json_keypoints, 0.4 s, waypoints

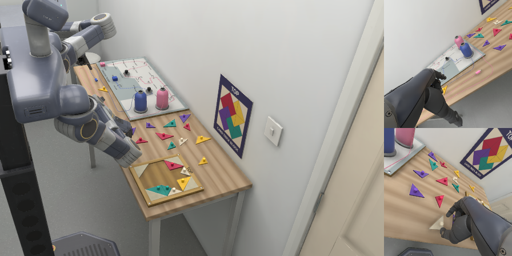R 329 149 49, 0 0 -100, 97 -26 0, 18, tips 15 24 124, 15 70 125, 7 44 74, -10 40 66, -22 39 59. L 238 563 222, 0 0 -100, -100 0 0, 72, tips 15 12 123, 15 -106 124, 6 -44 74, -10 -40 66, -22 -39 60. Base. Camera -54 -1153 1094, 40 71 -58, 89 -44 8
{"right": {"points": [328.1, 149.0, 168.7, 310.4, 153.6, 48.6, 346.8, 143.9, 48.7], "thumb": [15.0, 24.0, 124.1], "index": [15.2, 69.7, 125.1], "middle": [6.7, 43.7, 73.8], "ring": [-10.1, 40.4, 66.2], "little": [-21.8, 39.4, 59.4]}, "left": {"points": [238.1, 562.7, 341.6, 191.9, 562.7, 221.7, 283.9, 562.7, 221.5], "thumb": [15.1, 12.3, 123.0], "index": [15.3, -105.6, 123.7], "middle": [6.2, -43.7, 74.2], "ring": [-9.7, -40.2, 66.0], "little": [-21.5, -39.4, 59.6]}, "base": [0.0, 0.0, 0.000]}

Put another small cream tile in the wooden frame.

{"right": {"points": [328.8, 147.9, 153.4, 318.9, 151.0, 33.4, 339.3, 145.7, 33.4], "thumb": [15.0, 35.8, 124.1], "index": [15.7, 57.8, 125.2], "middle": [6.7, 43.8, 74.0], "ring": [-10.1, 40.4, 66.4], "little": [-21.5, 39.4, 59.4]}, "left": {"points": [237.9, 563.0, 341.3, 192.4, 563.2, 221.4, 283.3, 563.2, 221.3], "thumb": [15.1, 12.0, 123.1], "index": [15.4, -105.7, 124.1], "middle": [6.0, -43.3, 74.7], "ring": [-9.8, -40.2, 65.9], "little": [-21.4, -39.4, 59.6]}, "base": [0.4, -0.5, 0.000]}
